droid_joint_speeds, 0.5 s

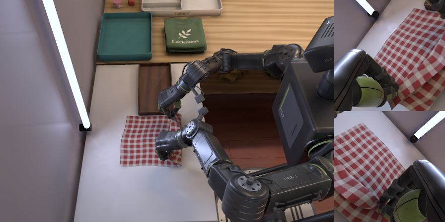R joints 46 38 -39 120 41 -94 40, 479 -157 77, 0 0 -100, 98 21 0, 0, tips 15 32 123, 21 47 124, 3 46 125, -13 47 122, -27 49 109. L joints 110 24 -116 110 -116 52 -105, 484 13 84, -1 0 -100, -91 40 1, 0, tips 15 -43 125, 21 -49 125, 5 -53 127, -12 -47 121, -28 -49 110. Torso joints 295. Base. Camera 502 644 1085, -1 -63 -78, -100 2 0

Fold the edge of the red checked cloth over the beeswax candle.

[-0.01, -0.10, -0.07, -0.39, -0.11, 0.28, -0.18, 1.00, 0.000, 0.000, 0.000, 0.000, 0.000, 0.000, 0.000, 0.000, 0.000, 0.000, 0.000, 0.000, 0.000, 0.000, 0.000, -0.22, -0.11, -0.06, -0.42, -0.02, -0.20, -0.21, 1.00, 0.000, 0.000, 0.000, 0.000, 0.000, 0.000, 0.000, 0.000, 0.000, 0.000, 0.000, 0.000, 0.000, 0.000, 0.000, 0.000, 0.000, 0.000, 0.000]
